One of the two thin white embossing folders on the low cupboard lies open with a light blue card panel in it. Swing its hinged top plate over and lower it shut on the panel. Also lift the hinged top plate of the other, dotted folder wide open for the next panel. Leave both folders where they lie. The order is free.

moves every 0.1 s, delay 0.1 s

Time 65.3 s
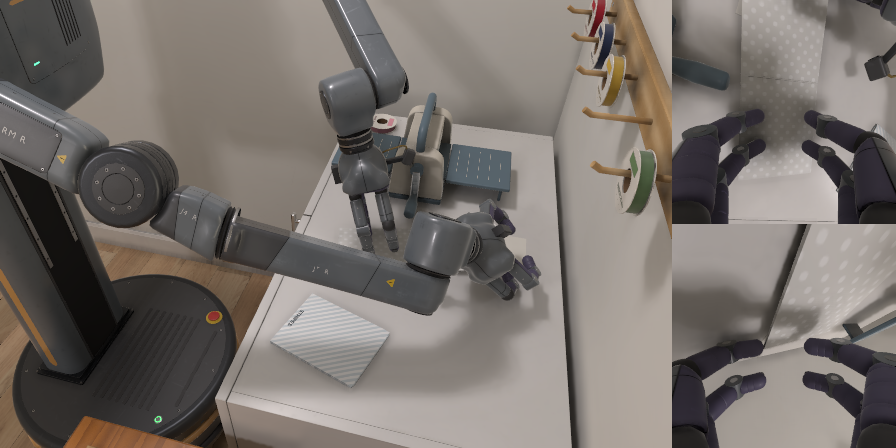C541 R578662425564558551465463586044t522469656i522532656m478531656r478468656e432602398 L520663437524594477501476403049t522534676i522466676m478466676r478534676e474552542

Lm500495500
hold
hold
R500491497 L500492501m500495501
R499480493t500497502i500504503m500504503r500496503 L500480501t500505500i500495500m500490501r500505500
R495468491t500494509i500512517m500512517r500488517 L499465500t500513500i500487500m500487500r500513500
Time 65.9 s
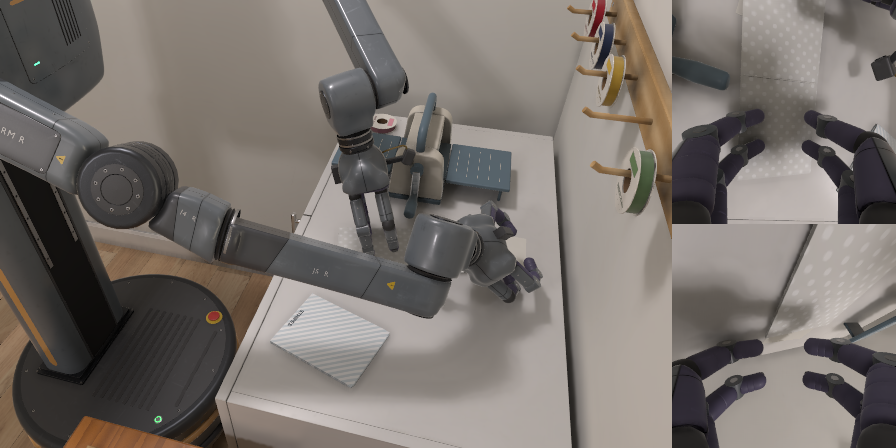C541 R578661424564558551465463586044t522469656i522532656m478531656r478468656e432602397 L520662437524594477501476403049t522534676i522466676m478463676r478534676e474551542

R488459492t500485520i500514519m500514519r500486519e484512473 L495456500m500492500
R480457495t500488516 L493454500
R473461497i500503504m500504504r500497504 L491458500
R469467499t500496502m500501501 L490463499i500499500r500501500
R468473500t500499499 L490469500e495484505
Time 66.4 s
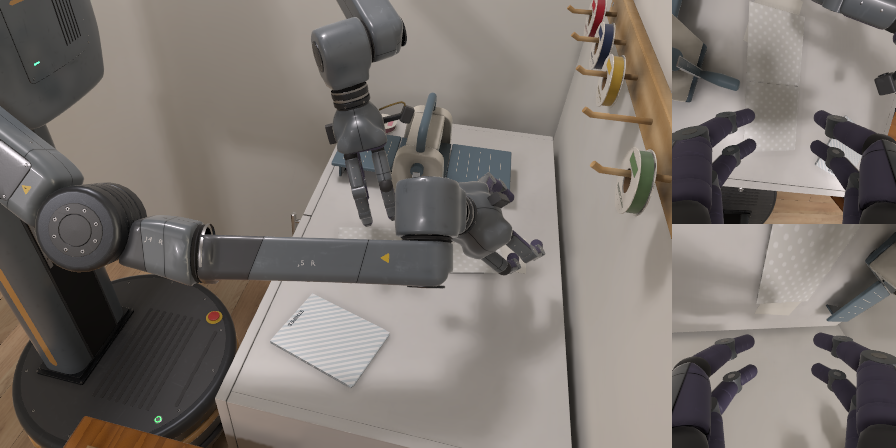C541 R570641421564558550465464587074t522454676i522547676m478547675r478453676e422608381 L517640437525594476501475403074t522547676i522453676m478453676r478547676e471542548

R471481500 L490478500e495485504
R477489500 L492485500e497491502
R486495500 L496492500
hold
L500500500
